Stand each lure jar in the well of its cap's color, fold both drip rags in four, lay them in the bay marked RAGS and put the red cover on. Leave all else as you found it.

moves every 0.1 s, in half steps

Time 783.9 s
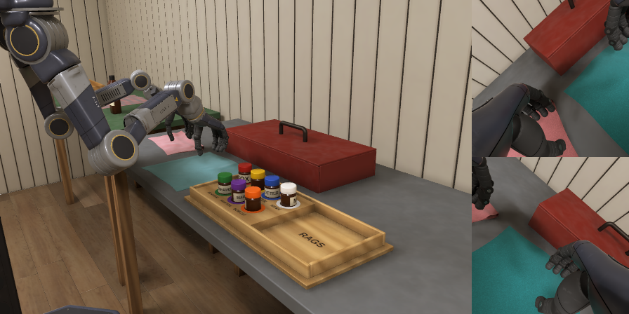C519 R474605577496600507573498569046t515516625i521577626m504577625r487577622l473580609e425578490 L446605619504600494407501464047t515484625i521422626m504423625r487422622l473421609e349584600

R518506391498496500500 L516506393498498500500
R516524403500496500500 L514522401498496500500
R514542419 L511540416
R508546451e462508488 L506546450
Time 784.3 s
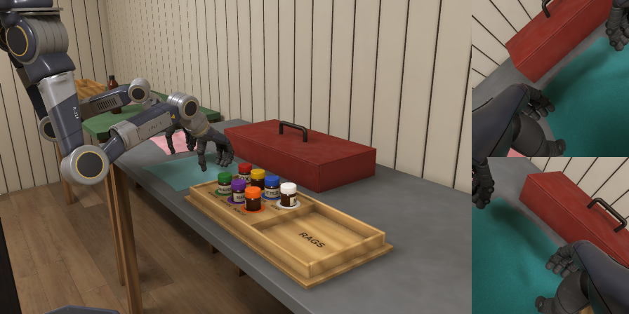C519 R478612557495600508571498570046t515516625i521577626m504577625r487577622l473580609e410583483 L450611599504600493407501463047t515484625i521422626m504423625r487422622l473421609e349585596

R502538482e482502496 L502540482500500500500
R499522496 L498524498
hold
hold
hold
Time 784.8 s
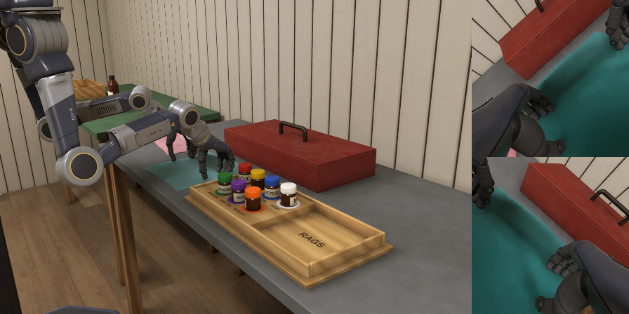C519 R478616556495600507571498570046t515516625i521577626m504577625r487577622l473580609e407583483 L450616598504600493407501463047t515484625i521422626m504423625r487422622l473421609e347585595

R498500502
R498500502
L497500504
hold
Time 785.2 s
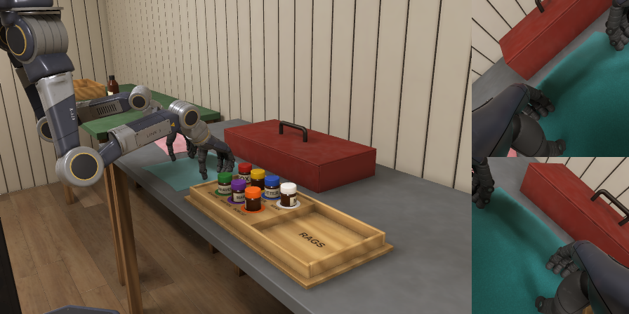C519 R478616556495600507571498570046t515516625i521577626m504577625r487577622l473580609e407583483 L450616598504600493407501463047t515484625i521422626m504423625r487422622l473421609e347585595

hold
L498498500
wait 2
R498504500 L498506500
R498508500 L498512500
L498512500
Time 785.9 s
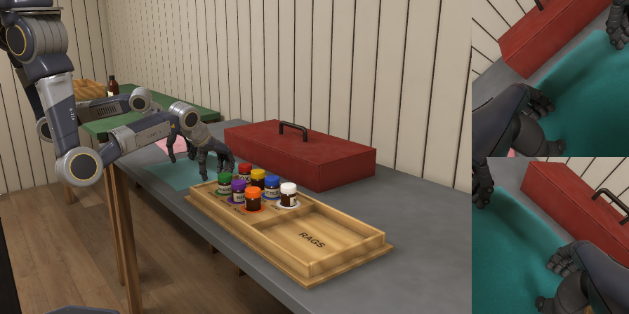C519 R478617556495600507571498570046t515516625i521577626m504577625r487577622l473580609e406584483 L450617598504600493407501463047t515485625i521422626m504423625r487422622l473421609e347585595

L498508500
R498500500 Lt500499499
R498502500t500506500i500494500m500495500r500495500l500495500 Lt500493499i500506499m500504500r500504500l500505500
R498502502t500507500r500494500l500494500 Lm500505500r500505500
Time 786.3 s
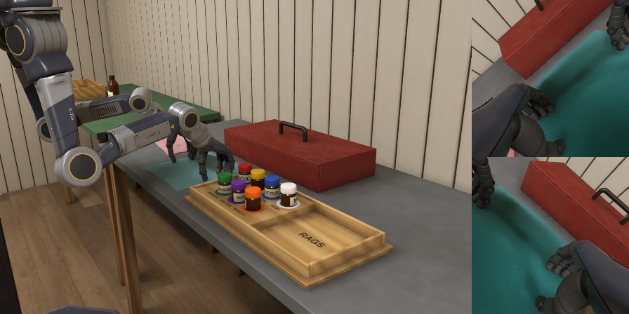C519 R478617556495600507571498570041t515518625i521574626m504575625r487575622l473577609e406584483 L450617598504600493407501462043t515482624i521425625m504425625r487424622l473423609e347585595

R498502502i500493500m500495500 L496508499t500495500i500506499r500505500l500505500
Rt500506500i500493500m500495500r500494500l500495500 Lt500496500i500504500m500504500r500505500l500505500
R498504500t500505500i500493500m500495500r500494500l500495500 L496508499i500504500m500504500r500505500l500505500
Rt500505500i500493500m500495500r500494500l500495500 Lt500496500m500504500r500505500l500505500
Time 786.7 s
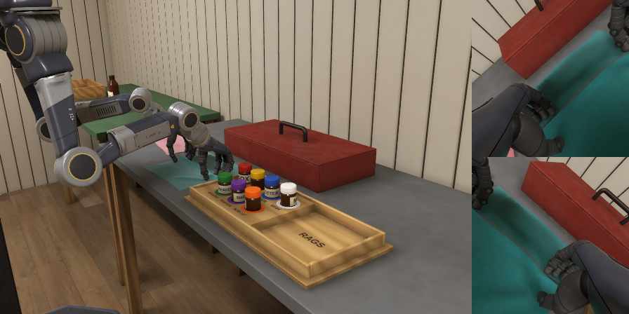C519 R477617556495600507571498570028t515524625i521565626m504569625r487568622l473571609e406584483 L450617598504600493407501463034t515479624i521431625m504430625r487430622l473429609e347585595

Rt500506499i500493499m500495500r500494500l500495500 Li500504500m500504500r500505500l500505500
R500506500t500506499i500493499m500495500r500494500l500495500 Lt500496500m500504500r500505500l500505500
Rt500506500i500493500m500495500r500494500l500495500 Lt501495500i500504500r500505500l500505500
Ri500495500m500496500r500494499l500495500 Li500504500m500504500r500505500l500505500
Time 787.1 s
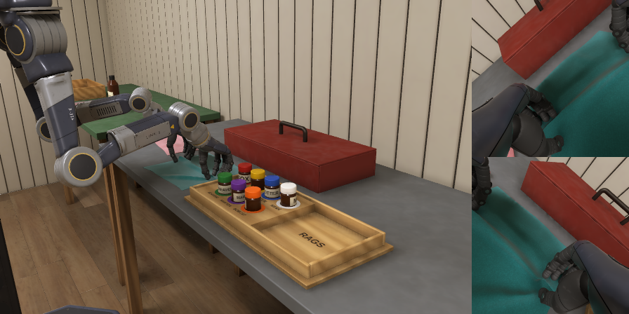C519 R478617557496600507571498570016t515529624i521558626m504563625r487560622l472565609e406584483 L450617598504600493407501463029t515478624i521435625m504434625r487436622l472435609e347585595

Rt500504500i500495500m500496500r500494499l500495500 Lt500495500i500504500r500505500l500505500
Rt500506499i500494499m500496500r500494500l500495500 Lt500495500i500504500m500504501r500505500l500505500
Rt500506500i500494500m500496501r500495500l500495500 Lt500494500i500504500m500504501r500505500l500505500
Ri500495500m500496501r500495500l500495500 Lt500494500i500504500m500504500r500505500l500505500
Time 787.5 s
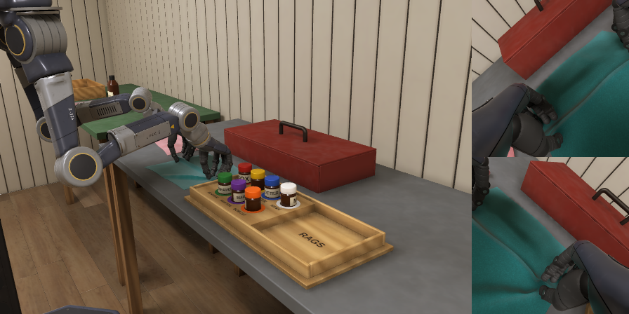C519 R478617557496600507571498570007t515533625i521552626m504559625r487554622l472558609e406584483 L450617598504600493407501463019t515473624i521440625m504438625r487443622l472442609e347585595

R498504500t500505500i500494499m500496501r500494500l500495500 Lt500494500i500504500m500505500r500505500l500505500
Rt500508499m500495500r500495500l500495500 Lt500494500i500504500m500504500r500505500l500505500
Rt500508499m500494499r500496500l500495500 Lt500493500i500504500m499504500r500505500l500505500
Rt500503499m500494499l500495500 Lt500493500i500504500m499504500r500506500l500505500
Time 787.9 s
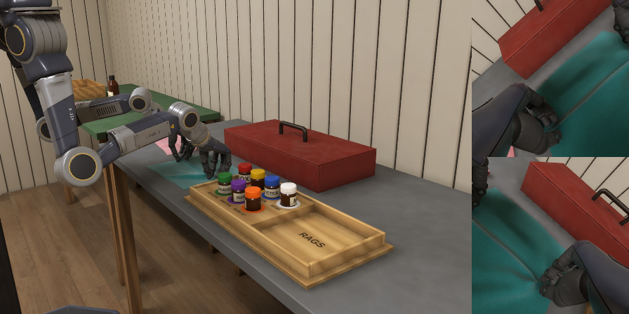C519 R478617557496600507571498570001t515535626i522549625m504554626r487548622l472552609e406584483 L450617598504600493407501463010t515468625i521445625m504443625r487449622l472448609e347585595

Rt500510497i499494498m500498499l501496500 Lt500493499i500505500m500504500r500505500l501504500
Rt501517494i498491496m500497498 Lt500493499i500505500m500505500
Rt502522492i498488495m500497498 L498508502t500493499i500505499m500505500
Lt500494500i500506499m500504500
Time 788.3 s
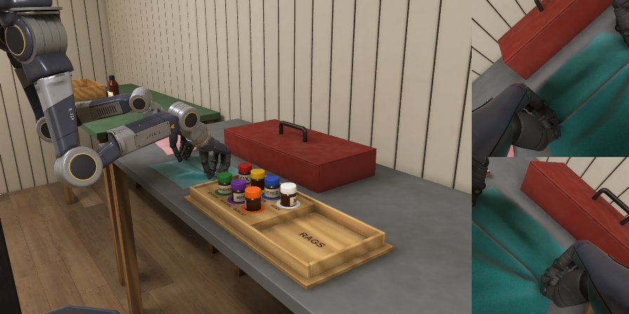C519 R478617557495600507571498570000t515536625i521550625m504552625r487547622l473549609e406584483 L450617598504600493407501463000t515464625i521449626m504448625r487453622l473451609e347585595

R498504498 Lt500497500m500505500
Lt500496499i500502499m500501500
Lt500489497i499505498m500503499
L494508499t501482494i499509497m501504498
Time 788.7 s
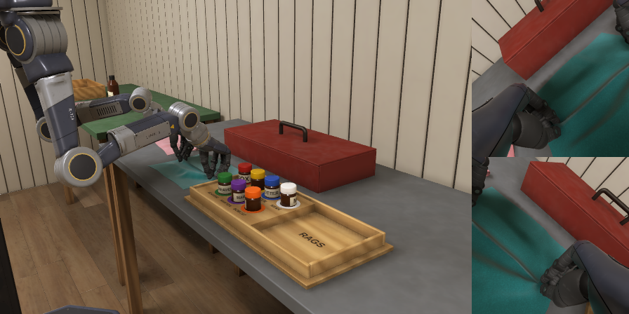C519 R478617556495600507571498570000t515536625i521549625m504553625r487547622l473549609e406584483 L450617598504600493407502463000t515463625i522449626m504450625r487453622l473451609e347585595

Lt502478492i498511496m501505498
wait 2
Li499512495
hold
R496496497 L492500498
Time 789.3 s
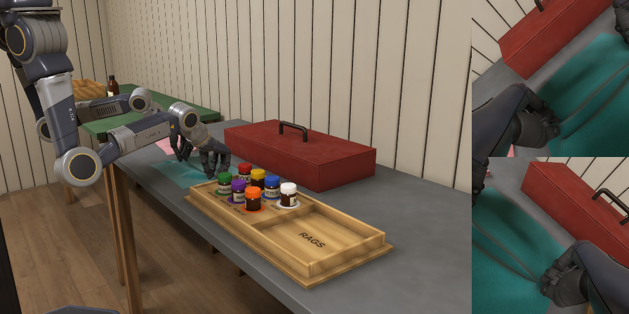C519 R477617556495600507571498570000t515536625i521549625m504552625r487547622l473549609e406584483 L450617598504600493407501463000t515462625i521448626m504451625r487453622l473451609e347585595

R491484494 L487486495
R482458488i498488495 L480462490
R473428482 L471432482
R466412477 L466412477
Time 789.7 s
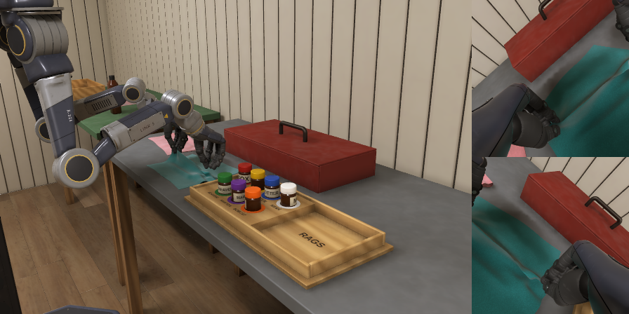C519 R473606554496600507571498570000t513542623i520548625m504551624r487547622l473549609e404584483 L445606595504600493407501462000t515461625i521448626m504450625r487453622l473451609e346586594

R462408476e517492485 L464406476
R467414479 L467414479
R475428485498498502500i500493497r500504500l500504500 L475428485
R493468496 L493468496
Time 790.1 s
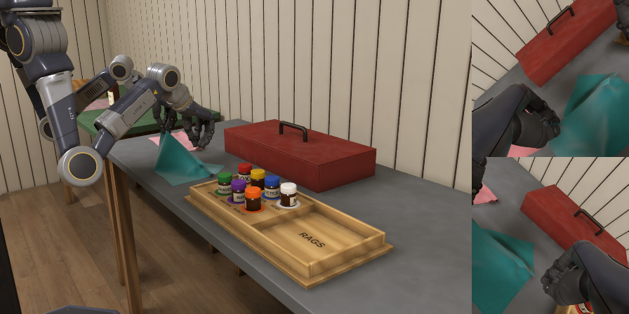C519 R468589549496600507571498571000t513543623i521549625m504551624r487549622l473551609e408582480 L440590591504600493407502462000t515462625i521448626m504450625r487453622l473451609e350585595

R518522514 L520522512
R537554528t503506498i500496498m500500501 L540554526
R548558536t502500500i500499499m500501501 L548558534
R554554535 L551554539
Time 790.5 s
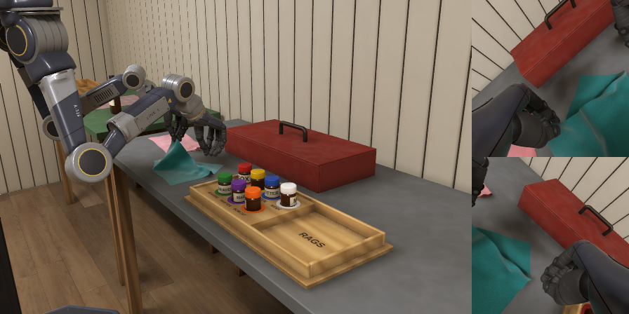C519 R476600556494600506571500571000t514542623i522551625m504552625r487551622l473553609e413581481 L449601597503600493407500463000t515462625i521448626m504450625r487453622l473451609e352584596

R554552535t501500500 L553552539
R552550537 L554550537
R552550537 L552550537
R545544531i500498500e540482512 L545544531
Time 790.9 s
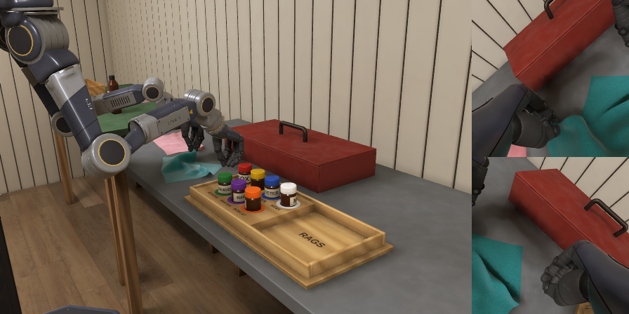C519 R488612563494600506571500571000t514542623i521551625m504552625r487551622l473553609e422578483 L460612605503600493407500463000t515462625i521448626m504450625r487453622l473451609e358582599

R534530523 L532530525
R518516514t501500500i500499500m500502500r500501500l499501500 L518516514t501483493i499510496m500503498r500498500l499498500
R505506505t501494500i500506500m500507500r500507500l499507500 L507506506t501494497i500499499m499494499r500493500l499494500
Rt501487501i500509500m500511500r501510500l499513500 Lt500507499i500488500m499486500r499483500l499485501
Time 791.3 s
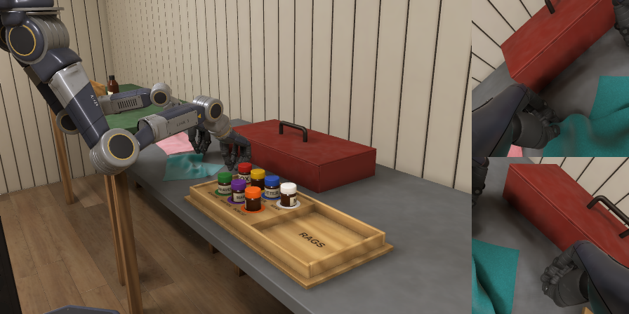C519 R492615566495600506571499571000t514539623i522553626m504556625r487555622l472557609e427576485 L464616608503600493407501463000t515461624i521447626m504447625r487449622l472447609e361580600

R498498500t501486501i500514501m500512500r500515500l501511500 Lt500512500i500486501m500489500r500482500l500483500
Rt501490501i499514500m500509500r500511500l500509500 Lt500515501i500485500m500487501
Ri499508499l501506500 Lt500509500i500493499m500493500l501493499
Lt500503500r500498500l500496500
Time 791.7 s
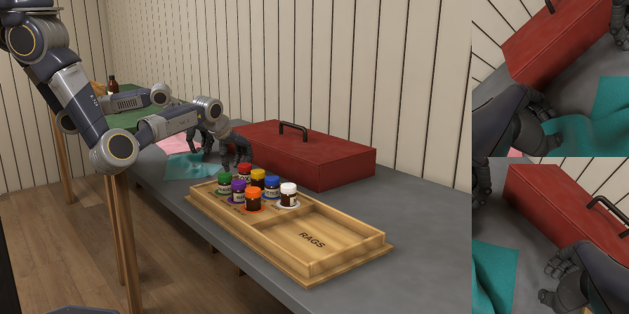C519 R492615566495600506571499571025t515527624i521567625m504567625r487567622l472568609e427576485 L465616608504600493407501463027t515474624i521432625m504433625r487433622l472432609e361580600

Rt500499500i500501500 Lr500499500l500498500
Rl500501500 Ll500499500
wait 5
R496498501
R495498503
hold
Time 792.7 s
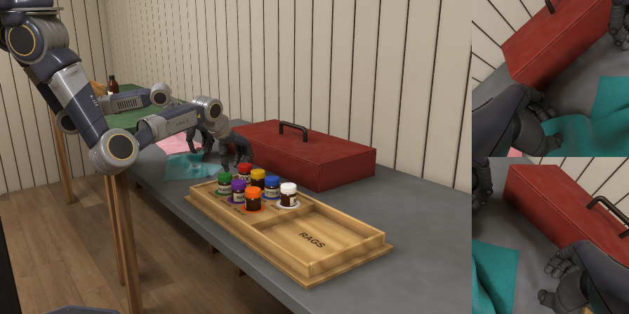C519 R492615566495600506571499571026t515526624i521567626m504567625r487568622l473570609e427576485 L464616608504600493407501463027t515474624i521432625m504433625r487432622l472430609e361580600

hold
hold
R494482501t500492500i500508500m500508500r500508500l500508500
R485466501t500487500i500513500m500513500r500511500l500511500
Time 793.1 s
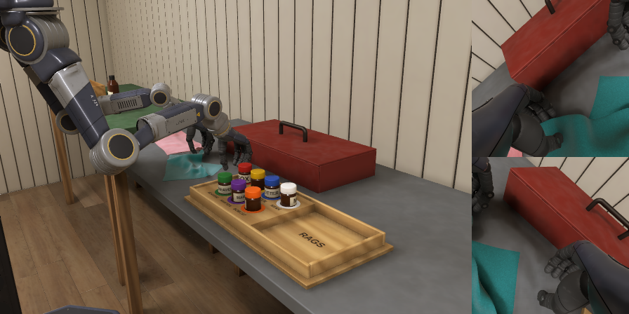C519 R491612567495600506571499571033t515523625i521571626m504571625r487572622l472574609e427576485 L465616608504600493407501463027t515474624i521432625m504433625r487432622l472430609e361580600

R467466501500506500500r500511500l500510500
R447476501500512500500r500507500l500507500
R434488503500514500500l500503500
R430496502500516500500
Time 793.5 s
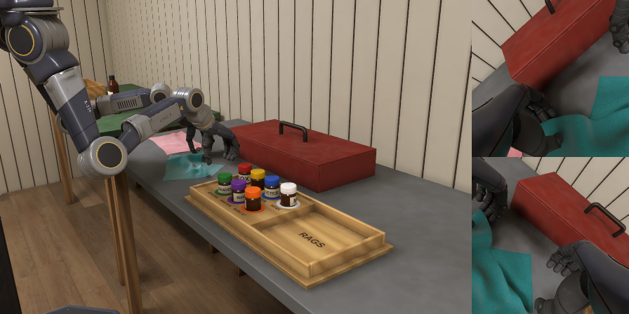C519 R480608567496600507577498564052t515514624i521580626m504580625r487581622l472583609e419580485 L464615608504600493407501463027t515474624i521432625m504433625r487432622l472430609e361580600

R434502501500518500500
R443506501500516500500e447520508
R459516500 L498498500
R476526497498502500500
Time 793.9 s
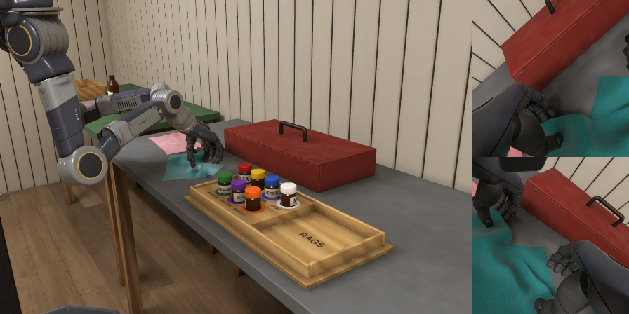C519 R469611567497600508582498557052t515513624i521580626m504580625r487581622l472583609e407585487 L464615608504600493407501463027t515474624i521432625m504433625r487432622l472430609e361580600

R486530497
R489530496
R487518491
R484506491
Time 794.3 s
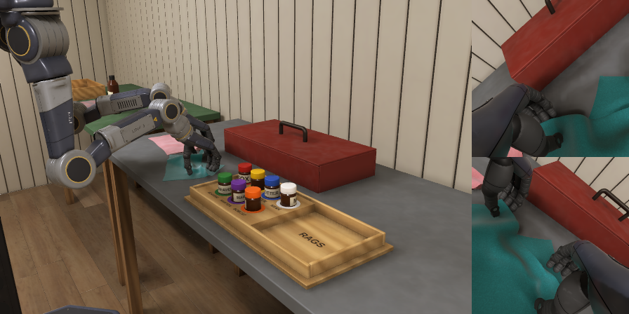C519 R467616566497600507583499556052t515513624i521580626m504580625r487581622l472583609e399586489 L464615608504600493407501463027t515474624i521432625m504433625r487432622l472430609e361580600

hold
hold
hold
R498500500
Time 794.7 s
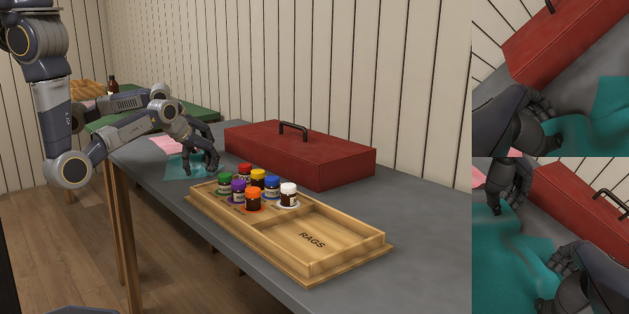C519 R466616565497600507582499557052t515513624i521580626m504580625r487581622l472583609e397587490 L464615608504600493407501463027t515474624i521432625m504433625r487432622l472430609e361580600

hold
R496504499 L498504500
R498508500 L498510500
L498510500
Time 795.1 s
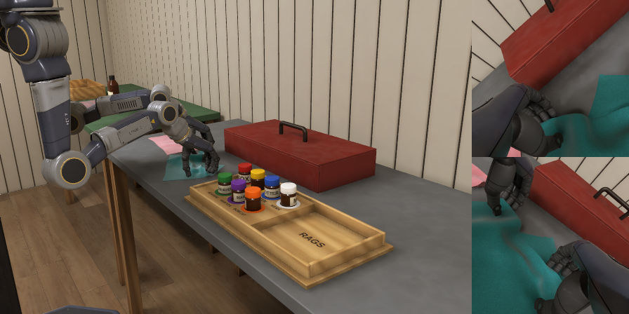C519 R466617565497600507582498557052t515513624i521580626m504580625r487581622l472583609e396587490 L464617608504600493407501463027t515474624i521432625m504433625r487432622l472430609e361580600

L498508500
R498502500 L498508500
R498504500t500505500i500496500m500496500r500496500l500497500 L498510500t500495500i500503500m500504500r500505500l500504500
Rt500506500i500495500r500495500l500496500 Li500504500m500505500l500505500
